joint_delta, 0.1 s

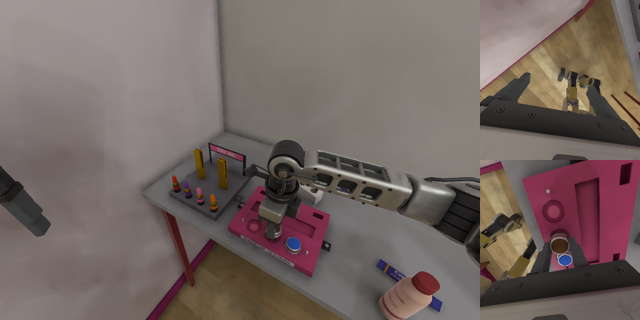R joints 62 37 -72 107 -112 96 13, 409 -130 63, 0 0 -100, 79 -61 0, 34. L joints 120 78 -100 126 -74 102 -126, 320 310 253, 0 0 -100, 8 -100 0, 110. Torso joints 406. Base. Camera 126 -10 493, 79 -9 -60, -12 -99 0

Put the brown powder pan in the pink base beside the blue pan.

R493500496496493491497496 L500500500500500500500500 B500500500
